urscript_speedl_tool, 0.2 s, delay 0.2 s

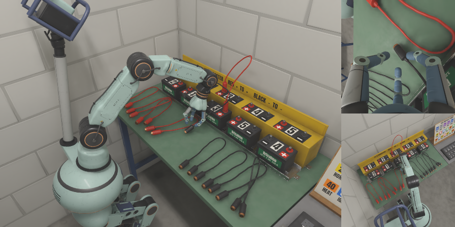R 63 877 1071, -33 93 -16, 83 37 41, 43, tips 0 -30 146, 25 15 146, -25 15 147. Base. Camera 949, -3 61 80, 100 5 0

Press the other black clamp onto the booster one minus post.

speedl(in_tool([-0.001, 0.014, 0.064, 0.00, 0.01, 0.02]), a=5)
rq_move(182)
set_thumb([0.000, 0.011, -0.001])
set_index([-0.011, -0.008, 0.000])
set_middle([0.010, -0.006, 0.003])
set_base([0.000, 0.000, 0.00])
